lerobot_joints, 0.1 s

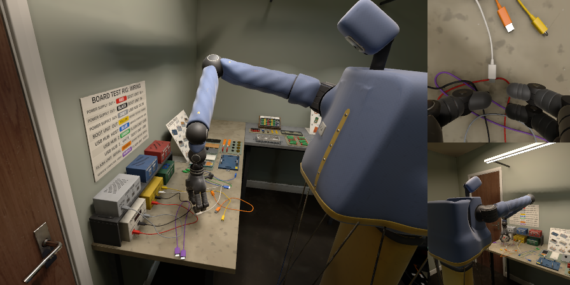R joints 103 22 -126 116 -57 -2 57, 632 -63 68, 1 0 -100, -54 84 0, 18, tips 0 -21 159, 15 19 160, -15 20 160. Torso joints 797. Base. Camera 532 771 739, 4 -92 -38, -100 -6 5
{"j1.pos": 103.0, "j2.pos": 22.2, "j3.pos": -125.8, "j4.pos": 115.9, "j5.pos": -57.1, "j6.pos": -2.5, "j7.pos": 56.5, "grip.pos": 12, "thumb_x.pos": 0.0, "thumb_y.pos": -21.0, "thumb_z.pos": 158.7, "index_x.pos": 15.2, "index_y.pos": 19.3, "index_z.pos": 160.5, "middle_x.pos": -15.2, "middle_y.pos": 20.1, "middle_z.pos": 160.2, "t1.pos": 796.9, "forward.pos": 0.0, "left.pos": 0.0, "turn_left.pos": 0.0}

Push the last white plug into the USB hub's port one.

{"j1.pos": 100.4, "j2.pos": 25.4, "j3.pos": -125.3, "j4.pos": 117.5, "j5.pos": -58.1, "j6.pos": -5.6, "j7.pos": 51.5, "grip.pos": 12, "thumb_x.pos": 0.0, "thumb_y.pos": -20.4, "thumb_z.pos": 158.9, "index_x.pos": 15.2, "index_y.pos": 19.4, "index_z.pos": 160.4, "middle_x.pos": -15.2, "middle_y.pos": 20.2, "middle_z.pos": 160.1, "t1.pos": 796.3, "forward.pos": 0.0, "left.pos": 0.0, "turn_left.pos": 0.0}
